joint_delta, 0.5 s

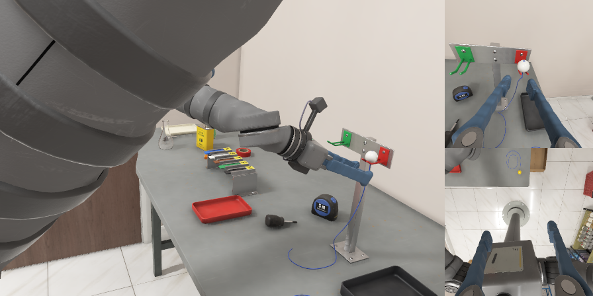R joints 140 30 -87 101 -91 135 -155, 327 -94 521, 0 0 -100, 6 -100 0, 124. L joints 96 18 -105 83 -163 52 68, 787 -19 257, 86 -28 -42, -31 -95 0, 36. Camera 155 -513 583, 48 80 -35, 87 -50 4

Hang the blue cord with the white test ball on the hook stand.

L616552468632724592385500
